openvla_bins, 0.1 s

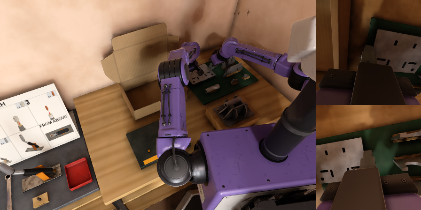R 306 -219 1196, -20 28 94, 89 -36 29, 0. L 154 -149 1152, 2 49 87, 89 -40 20, 0. Base. Camera 860, -4 -61 -79

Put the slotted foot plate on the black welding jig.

127 128 128 128 128 128 0 129 127 128 128 128 128 0 128 128 128
